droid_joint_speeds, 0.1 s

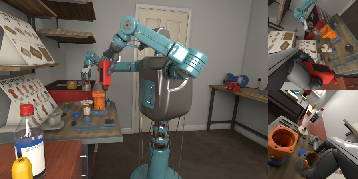R joints 87 49 -62 101 88 -73 -4, 528 -177 208, 1 0 -100, 59 81 0, 31, tips 16 16 125, 14 79 125, 6 45 64. L joints 111 61 -71 100 108 -77 -38, 505 259 330, 33 9 -94, -26 97 0, 36, tips 15 -21 124, 22 -71 126, 4 -72 126. Torso joints 297. Base. Camera 693 963 392, -42 -89 -19, -91 42 3

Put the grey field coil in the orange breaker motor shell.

[0.02, -0.26, 0.05, 0.15, 0.31, -0.16, -0.22, 0.83, 0.000, 0.000, 0.000, 0.000, 0.000, 0.000, 0.000, 0.000, 0.000, 0.00, -0.01, 0.00, 0.00, 0.00, 0.00, 0.00, 0.77, 0.000, 0.000, 0.000, 0.000, 0.000, 0.000, 0.000, 0.000, 0.000, 0.000, 0.000, 0.000, 0.00]
